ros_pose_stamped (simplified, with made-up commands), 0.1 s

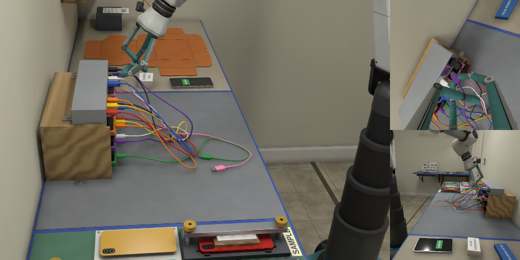R 605 -437 1031, 49 -19 -85, -80 29 -52, 39, tips 0 53 154, 12 7 198, -11 -1 196. Base. Camera 1068 762 1596, -44 -74 -50, -87 48 5
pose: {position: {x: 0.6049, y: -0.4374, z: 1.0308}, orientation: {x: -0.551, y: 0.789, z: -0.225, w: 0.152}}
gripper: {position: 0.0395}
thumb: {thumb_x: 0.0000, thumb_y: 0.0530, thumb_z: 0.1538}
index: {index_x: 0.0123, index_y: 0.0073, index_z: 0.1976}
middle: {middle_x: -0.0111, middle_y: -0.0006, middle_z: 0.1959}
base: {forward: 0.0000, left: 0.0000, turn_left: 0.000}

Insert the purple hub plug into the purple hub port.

pose: {position: {x: 0.6060, y: -0.4376, z: 1.0314}, orientation: {x: -0.577, y: 0.769, z: -0.236, w: 0.143}}
gripper: {position: 0.0244}
index: {index_x: -0.0030, index_y: 0.0029, index_z: 0.1921}
middle: {middle_x: 0.0046, middle_y: -0.0007, middle_z: 0.1909}
